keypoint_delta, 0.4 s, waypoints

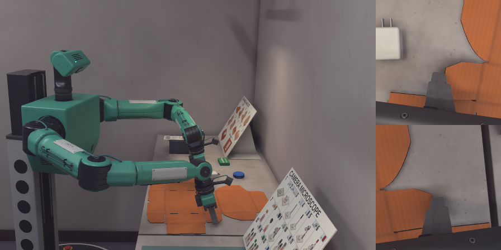R 115 742 1430, 30 96 1, 5 -1 -100, 0. L 92 723 1809, 29 96 1, 6 0 -100, 0. Base. Camera 757, 1 26 97, 100 -2 0

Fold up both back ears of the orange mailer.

R501502503499500502499501502 L501470478501499498501499498 B500500500
